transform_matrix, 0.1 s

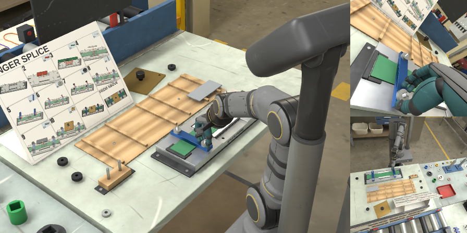R 370 -153 54, 0 -1 -100, 90 -44 1, 25, tips 12 19 105, 20 56 106, 5 57 105. Base. Camera -304 761 953, 53 -62 -58, -77 -64 -2
matrix: 0.444 0.896 0.003 0.370 0.896 -0.444 -0.006 -0.153 -0.004 0.005 -1.000 0.054; gripper: 0.025; thumb: 0.012 0.019 0.105; index: 0.020 0.056 0.106; middle: 0.005 0.057 0.105
base: 0.000 0.000 0.000

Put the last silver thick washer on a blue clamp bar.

matrix: 0.442 0.897 0.002 0.371 0.897 -0.442 -0.007 -0.153 -0.005 0.005 -1.000 0.061; gripper: 0.032; thumb: 0.012 0.016 0.105; index: 0.020 0.062 0.105; middle: 0.005 0.062 0.105
